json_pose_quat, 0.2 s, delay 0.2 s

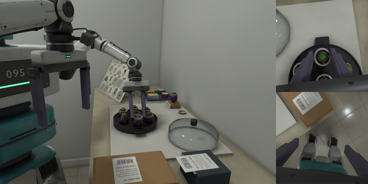R 302 41 257, 0 0 -100, 0 -100 0, 128. L 284 453 96, 29 -31 -91, -72 -69 0, 47. Base. Camera 707 -259 455, -49 82 -28, 85 52 2
{"right": {"position": [0.302, 0.041, 0.257], "rotation": [0.000, -1.000, 0.000, 0.000], "gripper": 0.128}, "left": {"position": [0.284, 0.453, 0.096], "rotation": [0.085, 0.898, -0.382, 0.200], "gripper": 0.047}, "base": [0.000, 0.000, 0.000]}

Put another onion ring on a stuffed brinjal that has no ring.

{"left": {"position": [0.284, 0.453, 0.087], "rotation": [0.086, 0.899, -0.382, 0.196], "gripper": 0.062}}
